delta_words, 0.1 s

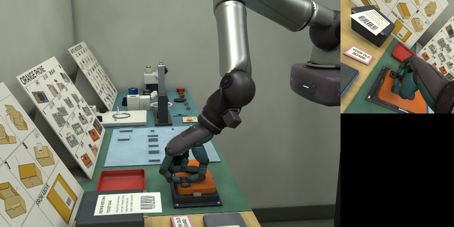R 21 372 806, -2 100 0, -100 -2 -4, 8, tips 18 30 106, 18 62 108, 7 43 69, -10 41 62, -22 40 56. Base. Camera 406, -1 25 97, 100 2 0

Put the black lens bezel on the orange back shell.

R right 0 open 2t500498500i500502500m500500501r500500500l500500500 B500500500
